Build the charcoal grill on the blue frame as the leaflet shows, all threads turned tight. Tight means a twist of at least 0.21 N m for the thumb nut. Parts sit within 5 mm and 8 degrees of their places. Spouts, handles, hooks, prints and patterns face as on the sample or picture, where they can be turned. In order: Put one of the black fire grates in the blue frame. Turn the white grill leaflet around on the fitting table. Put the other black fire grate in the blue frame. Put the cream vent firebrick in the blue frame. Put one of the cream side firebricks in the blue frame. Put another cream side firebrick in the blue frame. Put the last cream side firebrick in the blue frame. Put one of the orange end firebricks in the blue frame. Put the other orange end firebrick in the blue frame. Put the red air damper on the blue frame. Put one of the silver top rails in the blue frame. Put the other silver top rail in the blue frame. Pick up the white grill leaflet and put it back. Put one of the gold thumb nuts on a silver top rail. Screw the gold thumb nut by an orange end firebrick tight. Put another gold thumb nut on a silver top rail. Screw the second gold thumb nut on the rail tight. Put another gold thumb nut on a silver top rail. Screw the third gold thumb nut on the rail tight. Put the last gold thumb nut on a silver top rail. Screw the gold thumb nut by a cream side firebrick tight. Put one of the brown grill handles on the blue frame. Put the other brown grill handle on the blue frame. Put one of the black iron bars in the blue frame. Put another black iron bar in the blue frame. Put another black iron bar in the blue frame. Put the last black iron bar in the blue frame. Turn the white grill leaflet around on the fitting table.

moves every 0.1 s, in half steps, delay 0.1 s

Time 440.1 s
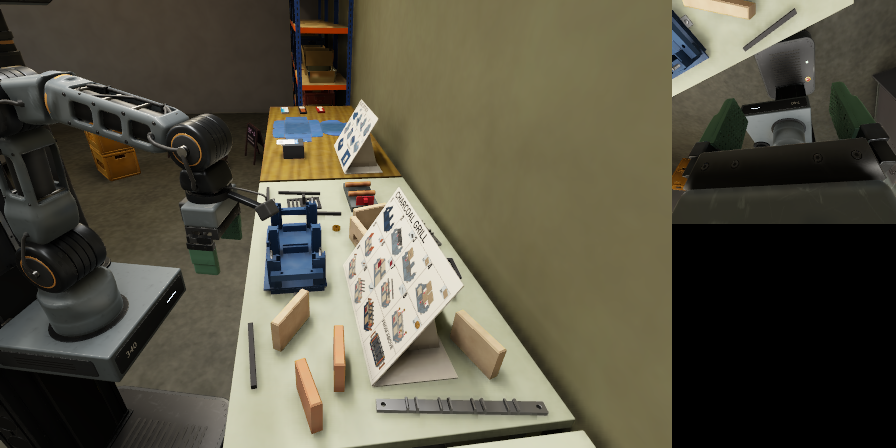C530 R456595375500600499487499401094e374535398

hold
R500496500
R500484500e500484500
R500468500e500466500
R500454500e500456500
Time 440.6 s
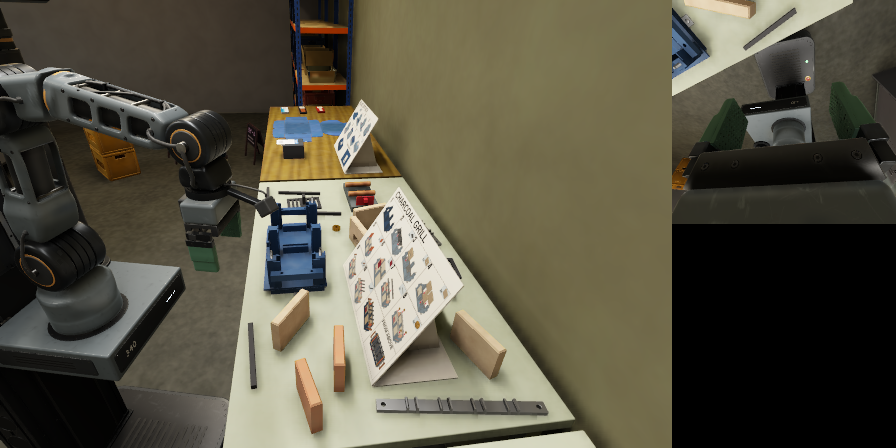C530 R456592375500600499487499401094e374534398

R500446500e500456500
R500448500e500456500
R500456500e500456500
R500460500e500458500
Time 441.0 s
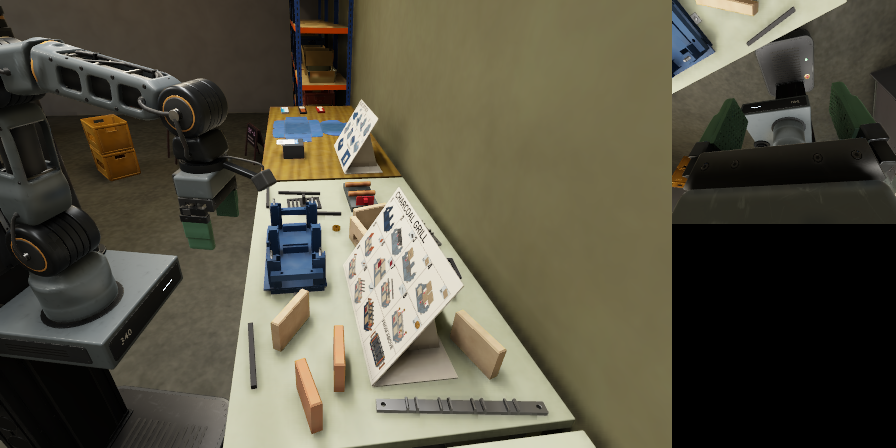C530 R456581375500600499487499401094e374525398

R500458500e500458500
R500458500e500458500
R500460500e500458500
R500464500e500458500
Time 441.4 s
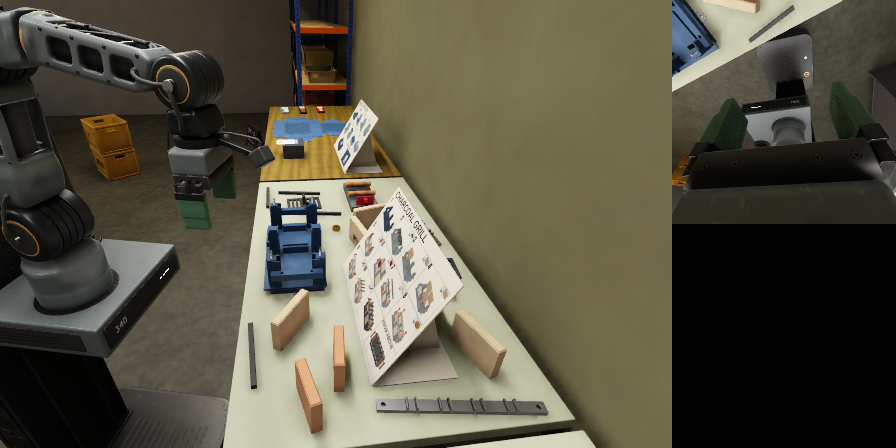C530 R456572375500600499487499401094e374516398

R500476500e502462500
hold
hold
hold
